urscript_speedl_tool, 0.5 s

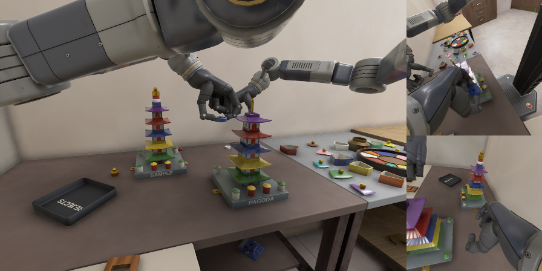R 128 150 700, -8 90 -44, -98 0 19, 24, tips 16 20 107, 16 74 107, 6 44 74, -10 40 66, -21 39 59. L 45 108 473, 10 94 -32, -95 -1 -30, 15, tips 17 -25 107, 17 -67 108, 7 -44 63, -10 -43 56, -22 -42 51. Camera 334, 0 29 96, 100 -1 0

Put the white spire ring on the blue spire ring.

speedl(in_tool([-0.189, 0.029, 0.033, -0.30, -0.08, 0.62]), a=5) # right
rq_move(191) # right
set_thumb([0.000, 0.000, 0.000]) # right
set_index([0.000, 0.000, 0.000]) # right
set_middle([0.000, 0.000, 0.000]) # right
set_ring([0.000, 0.000, 0.000]) # right
set_little([0.000, 0.000, 0.000]) # right
speedl(in_tool([-0.008, -0.172, -0.133, 0.13, 0.01, -0.34]), a=5) # left
rq_move(255) # left
set_thumb([0.000, 0.000, 0.000]) # left
set_index([0.000, 0.000, 0.000]) # left
set_middle([0.000, 0.000, 0.000]) # left
set_ring([0.000, 0.000, 0.000]) # left
set_little([0.000, 0.000, 0.000]) # left
